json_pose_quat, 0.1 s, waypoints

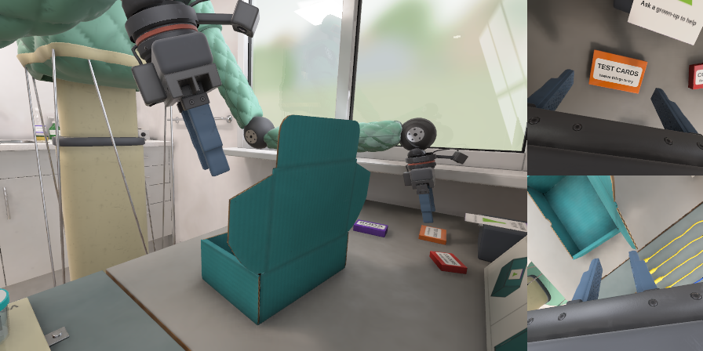R 730 -56 969, 10 31 -94, 94 -33 -1, 39. L 815 554 803, 24 5 -97, 20 -98 0, 110. Base. Camera 988 -217 1004, -72 68 -17, 68 73 2
{"right": {"position": [0.730, -0.056, 0.969], "rotation": [0.100, -0.805, -0.570, -0.135], "gripper": 0.039}, "left": {"position": [0.815, 0.554, 0.803], "rotation": [0.011, -0.988, -0.099, -0.122], "gripper": 0.110}, "base": [0.000, 0.000, 0.000]}

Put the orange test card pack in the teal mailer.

{"right": {"position": [0.763, -0.057, 0.959], "rotation": [0.118, -0.718, -0.680, -0.090]}, "left": {"position": [0.815, 0.553, 0.803], "rotation": [0.011, -0.987, -0.097, -0.127]}, "base": [0.000, 0.000, -0.001]}
